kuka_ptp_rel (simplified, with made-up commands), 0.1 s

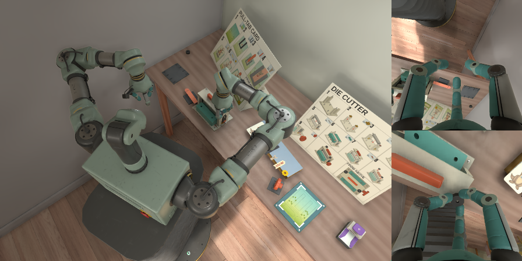R joints 97 21 -99 96 -115 100 -21, 496 -60 121, 0 0 -100, -42 -91 0, 20, tips 0 -17 145, 20 2 145, -10 14 145. L joints 95 59 -76 134 -120 126 150, 347 256 200, 0 0 -100, -45 89 0, 38, tips 0 27 147, 23 -13 147, -24 -14 146. Torso joints 329. Base. Camera -119 -293 1110, 42 25 -87, 50 -87 -1

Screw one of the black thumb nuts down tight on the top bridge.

R: PTP_REL {A1 -0.94, A2 0.33, A3 1.78, A4 0.18, A5 -1.38, A6 1.73, A7 10.97}
R: GRIP(5.6)
R: SET_thumb({thumb_x 1.0, thumb_y 0.4, thumb_z -0.2})
R: SET_index({index_x -0.1, index_y 1.1, index_z -0.2})
R: SET_middle({middle_x -1.3, middle_y -2.3, middle_z -0.2})
L: PTP_REL {A1 0.21, A2 -0.06, A3 0.06, A4 -0.05, A5 0.13, A6 0.17, A7 -0.05}
L: GRIP(38.6)
SET_torso({t1 -1.3})
